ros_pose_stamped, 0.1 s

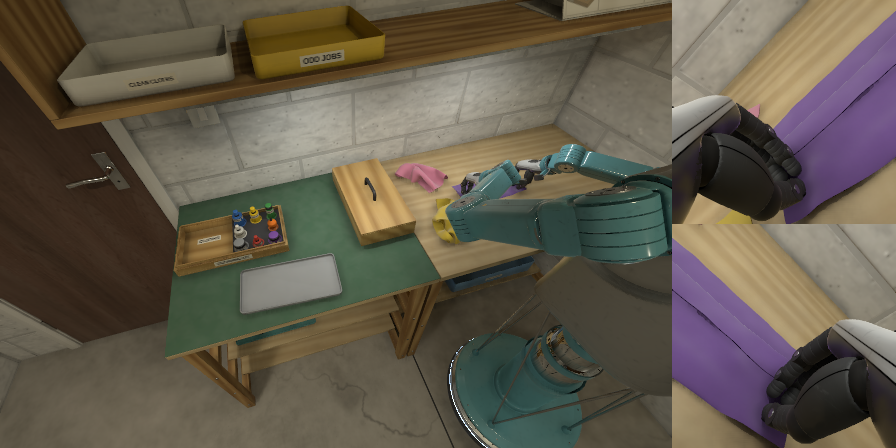R 538 -169 816, 3 0 -100, 100 0 3, 7, tips 15 38 123, 21 59 125, 4 61 125. L 540 29 815, 3 0 -100, -100 0 -3, 4, tips 15 -39 123, 21 -57 124, 4 -59 124. Base. Camera -122 687 1609, 65 -14 -75, -28 -96 -6
right_pose: {position: {x: 0.5381, y: -0.1689, z: 0.8155}, orientation: {x: 0.708, y: 0.706, z: 0.011, w: 0.012}}
right_gripper: {position: 0.0066}
right_thumb: {thumb_x: 0.0153, thumb_y: 0.0382, thumb_z: 0.1233}
right_index: {index_x: 0.0214, index_y: 0.0589, index_z: 0.1251}
right_middle: {middle_x: 0.0040, middle_y: 0.0607, middle_z: 0.1250}
left_pose: {position: {x: 0.5396, y: 0.0286, z: 0.8149}, orientation: {x: -0.706, y: 0.708, z: -0.011, w: 0.012}}
left_gripper: {position: 0.0041}
left_thumb: {thumb_x: 0.0155, thumb_y: -0.0388, thumb_z: 0.1227}
left_index: {index_x: 0.0209, index_y: -0.0568, index_z: 0.1243}
left_middle: {middle_x: 0.0043, middle_y: -0.0591, middle_z: 0.1244}
base: {forward: 0.0000, left: 0.0000, turn_left: 0.000}

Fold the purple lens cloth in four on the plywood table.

right_pose: {position: {x: 0.5372, y: -0.1697, z: 0.8123}, orientation: {x: 0.708, y: 0.706, z: 0.008, w: 0.011}}
right_gripper: {position: 0.0000}
right_thumb: {thumb_x: 0.0163, thumb_y: 0.0462, thumb_z: 0.1203}
right_index: {index_x: 0.0203, index_y: 0.0523, index_z: 0.1225}
right_middle: {middle_x: 0.0040, middle_y: 0.0576, middle_z: 0.1235}
left_pose: {position: {x: 0.5390, y: 0.0290, z: 0.8115}, orientation: {x: -0.706, y: 0.708, z: -0.009, w: 0.011}}
left_gripper: {position: 0.0000}
left_thumb: {thumb_x: 0.0170, thumb_y: -0.0531, thumb_z: 0.1176}
left_index: {index_x: 0.0199, index_y: -0.0470, index_z: 0.1208}
left_middle: {middle_x: 0.0043, middle_y: -0.0544, middle_z: 0.1228}
base: {forward: 0.0000, left: 0.0002, turn_left: 0.000}
